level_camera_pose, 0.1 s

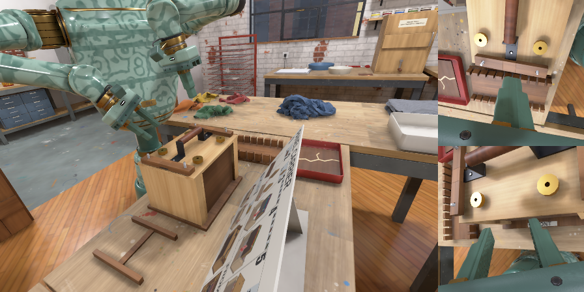R -221 230 580, 63 76 15, -28 40 -87, 44. L -90 138 620, 22 97 7, -80 14 59, 0. Base. Camera 457, -3 46 89, 100 7 0
R445557395563576515472540413044 L477535405522597507420514559000 B500500500

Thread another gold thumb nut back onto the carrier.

R448553388546588514496518402044 L478540409513599507403511520000
